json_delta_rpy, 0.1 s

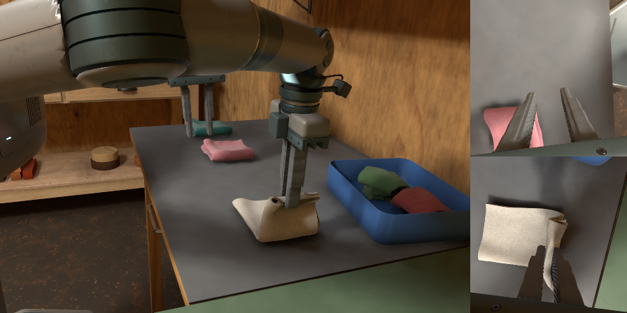R 655 -139 882, -1 4 -100, 31 -95 -4, 13. L 473 156 912, 7 2 -100, -95 -32 -7, 38. Base. Camera 544 -786 1203, 2 94 -35, 100 -1 3

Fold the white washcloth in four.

{"right": {"position": {"x": -2.1, "y": 7.7, "z": -1.9}, "rotation": {"roll": -0.7, "pitch": -0.2, "yaw": 0.0}}, "left": {"position": {"x": 0.0, "y": -0.4, "z": 0.1}}}
